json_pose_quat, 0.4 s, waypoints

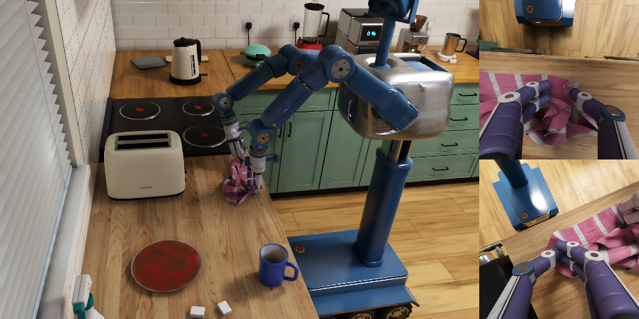R 594 33 36, -31 24 -92, 38 92 12, 0, tips 0 -4 146, 12 2 146, -12 7 148. L 582 207 20, 0 -7 -100, -1 100 -7, 27, tips 0 24 146, 12 -20 147, -12 -20 147. Camera 908 1398 931, -18 -82 -54, -98 19 5
{"right": {"position": [0.594, 0.033, 0.036], "rotation": [0.177, -0.181, -0.963, -0.093], "gripper": 0.000, "thumb": [0.000, -0.004, 0.146], "index": [0.012, 0.002, 0.146], "middle": [-0.012, 0.007, 0.148]}, "left": {"position": [0.582, 0.207, 0.020], "rotation": [0.000, -0.003, 0.999, -0.036], "gripper": 0.027, "thumb": [0.000, 0.024, 0.146], "index": [0.012, -0.020, 0.147], "middle": [-0.012, -0.020, 0.147]}}

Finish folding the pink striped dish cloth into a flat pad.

{"right": {"rotation": [0.181, -0.181, -0.962, -0.094], "thumb": [0.000, 0.013, 0.138], "index": [0.012, -0.008, 0.142], "middle": [-0.012, -0.007, 0.142]}, "left": {"position": [0.582, 0.214, 0.019], "rotation": [0.000, -0.015, 0.999, -0.035], "gripper": 0.013, "thumb": [0.000, 0.014, 0.143], "index": [0.012, -0.012, 0.145], "middle": [-0.012, -0.012, 0.144]}}
